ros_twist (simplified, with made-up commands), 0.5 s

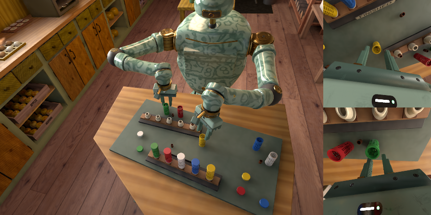R 423 -173 53, -1 0 -100, 11 -99 0, 27. L 602 43 103, 12 -12 -98, -69 -72 0, 44. Base. Camera 1092 89 808, -62 -27 -74, -29 95 -11

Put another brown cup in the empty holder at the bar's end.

right_twist: {linear: {x: 0.001, y: 0.000, z: -0.012}, angular: {x: 0.00, y: 0.00, z: 0.00}}
right_gripper: {position: 0.027}
left_twist: {linear: {x: 0.002, y: 0.001, z: -0.014}, angular: {x: 0.00, y: 0.00, z: 0.00}}
left_gripper: {position: 0.044}
cmd_vel: {linear: {x: 0.000, y: 0.000}, angular: {z: 0.000}}
